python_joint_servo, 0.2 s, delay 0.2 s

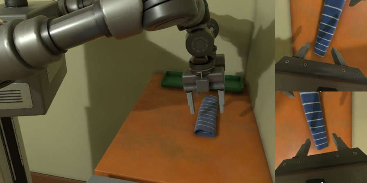R joints 111 17 -112 94 -71 9 98, 588 -142 918, 18 0 -98, 92 -36 17, 73. L joints 112 -8 -123 64 -56 29 56, 636 -20 918, 14 -12 -98, -92 36 -18, 73. Torso joints 638. Base. Camera 337 -831 1283, 6 92 -40, 100 -8 -2
right.servo_j([1.945, 0.295, -1.952, 1.636, -1.235, 0.158, 1.702])
right.gripper.move(0.073)
left.servo_j([1.947, -0.135, -2.147, 1.109, -0.980, 0.498, 0.981])
left.gripper.move(0.073)
torso.move(0.638)
base.move(0.000, 0.000, 0.000)

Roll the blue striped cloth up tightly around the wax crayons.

right.servo_j([1.949, 0.287, -1.953, 1.643, -1.248, 0.160, 1.712])
left.servo_j([1.951, -0.131, -2.144, 1.123, -0.987, 0.495, 0.985])
